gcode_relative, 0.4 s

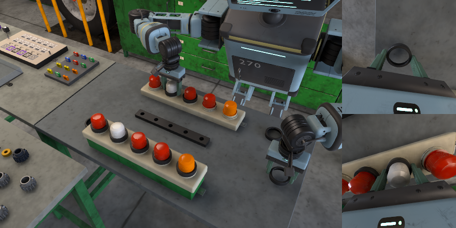R 335 -321 52, 1 0 -100, -11 -99 0, 63. L 556 193 37, 0 1 -100, -8 -100 -1, 63. Base. Camera 1153 146 816, -62 -36 -70, -47 88 -4

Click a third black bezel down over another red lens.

T1 G91 G1 X-0.1 Y-0.1 Z1.6 A0.0 B0.3 C-0.1 S74.3
T2 G91 G1 X-38.4 Y-61.0 Z47.6 A0.0 B0.0 C0.0 S58.0
